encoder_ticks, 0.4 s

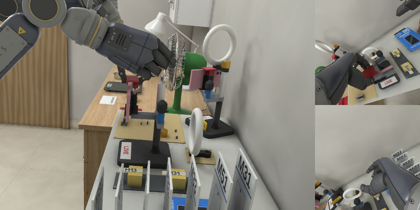R joints 21 53 -33 96 33 -71 76, 633 -71 326, 36 78 -50, 91 -42 0, 23, tips 15 20 125, 15 73 126, 7 44 74, -10 40 66, -21 39 59. L joints 25 96 -83 96 60 -93 86, 536 80 235, 1 -2 -100, -96 -29 0, 26, tips 17 -25 124, 23 -67 126, 6 -66 125, -10 -43 56, -22 -41 51. Torso joints 586. Camera 734 -658 453, -15 92 -35, 98 20 9
2289,2650,1674,3144,2418,1239,2913,23,15,20,125,15,73,126,7,44,74,-10,40,66,-21,39,59,2332,3141,1104,3137,2726,988,3024,26,17,-25,124,23,-67,126,6,-66,125,-10,-43,56,-22,-41,51,586

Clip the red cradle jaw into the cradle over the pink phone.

2288,2651,1674,3143,2418,1240,2912,23,15,20,125,15,73,126,7,44,74,-10,41,66,-21,39,60,2333,3128,1093,3139,2714,995,3027,12,20,-64,107,21,-45,118,5,-50,118,-10,-43,56,-21,-40,52,586
